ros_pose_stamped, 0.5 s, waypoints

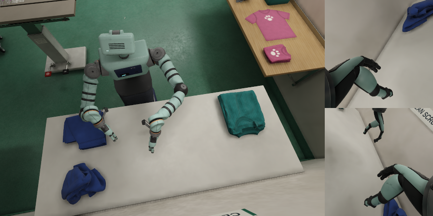R 543 -187 203, 8 -3 -100, 89 45 6, 65, tips 13 0 105, 18 78 106, 3 78 105. L 665 46 193, 0 0 -100, -92 40 0, 60, tips 13 -3 104, 18 -75 106, 3 -76 105. Base. Camera 818 70 1147, -36 9 -93, 25 97 0
right_pose: {position: {x: 0.5434, y: -0.1871, z: 0.2033}, orientation: {x: 0.525, y: 0.850, z: 0.011, w: 0.043}}
right_gripper: {position: 0.0651}
right_thumb: {thumb_x: 0.0126, thumb_y: 0.0003, thumb_z: 0.1047}
right_index: {index_x: 0.0177, index_y: 0.0778, index_z: 0.1055}
right_middle: {middle_x: 0.0033, middle_y: 0.0782, middle_z: 0.1052}
left_pose: {position: {x: 0.6651, y: 0.0461, z: 0.1931}, orientation: {x: -0.549, y: 0.836, z: -0.001, w: 0.001}}
left_gripper: {position: 0.0602}
left_thumb: {thumb_x: 0.0129, thumb_y: -0.0027, thumb_z: 0.1044}
left_index: {index_x: 0.0179, index_y: -0.0752, index_z: 0.1055}
left_middle: {middle_x: 0.0034, middle_y: -0.0757, middle_z: 0.1053}
base: {forward: 0.0000, left: 0.0000, turn_left: 0.000}

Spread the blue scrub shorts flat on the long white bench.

right_pose: {position: {x: 0.5439, y: -0.1882, z: 0.2027}, orientation: {x: 0.525, y: 0.850, z: 0.011, w: 0.042}}
right_gripper: {position: 0.0649}
right_thumb: {thumb_x: 0.0126, thumb_y: 0.0002, thumb_z: 0.1047}
right_index: {index_x: 0.0177, index_y: 0.0780, index_z: 0.1055}
left_pose: {position: {x: 0.6657, y: 0.0452, z: 0.1925}, orientation: {x: -0.549, y: 0.836, z: 0.000, w: 0.001}}
left_gripper: {position: 0.0604}
left_thumb: {thumb_x: 0.0130, thumb_y: -0.0027, thumb_z: 0.1044}
left_index: {index_x: 0.0179, index_y: -0.0755, index_z: 0.1055}
left_middle: {middle_x: 0.0035, middle_y: -0.0752, middle_z: 0.1054}
base: {forward: -0.0220, left: -0.1342, turn_left: -0.049}
